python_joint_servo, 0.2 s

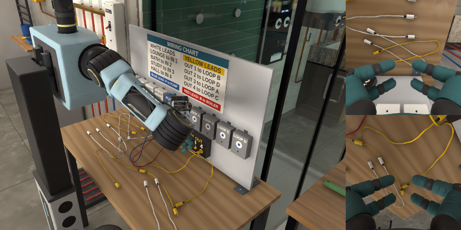R joints 20 65 -52 122 54 -80 91, 339 -261 179, 0 0 -100, 76 -64 0, 25, tips 19 -20 109, 19 20 109, -19 20 109, -19 -20 109. L joints 30 81 -60 121 66 -68 -48, 353 337 203, 3 0 -100, 0 100 0, 24, tips 19 20 109, 19 -20 109, -19 -20 109, -19 20 109. Torso joints 923. Base. Camera -283 -987 884, 55 68 -49, 78 -63 1
right.servo_j([0.345, 1.134, -0.900, 2.131, 0.938, -1.398, 1.586])
right.gripper.move(0.025)
right.move_thumb(0.019, -0.020, 0.109)
right.move_index(0.019, 0.020, 0.109)
right.move_middle(-0.019, 0.020, 0.109)
right.move_ring(-0.019, -0.020, 0.109)
left.servo_j([0.524, 1.418, -1.046, 2.107, 1.149, -1.181, -0.840])
left.gripper.move(0.024)
left.move_thumb(0.019, 0.020, 0.109)
left.move_index(0.019, -0.020, 0.109)
left.move_middle(-0.019, -0.020, 0.109)
left.move_ring(-0.019, 0.020, 0.109)
torso.move(0.923)
base.move(0.000, 0.000, 0.000)

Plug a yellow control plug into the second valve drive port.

right.servo_j([0.207, 1.318, -0.825, 2.170, 0.986, -1.244, 1.933])
right.move_index(0.019, 0.021, 0.109)
right.move_ring(-0.019, -0.021, 0.109)
left.servo_j([0.525, 1.418, -1.046, 2.107, 1.148, -1.181, -0.839])
left.move_thumb(0.019, 0.021, 0.109)
left.move_index(0.019, -0.021, 0.109)
left.move_middle(-0.019, -0.021, 0.109)
left.move_ring(-0.019, 0.021, 0.109)
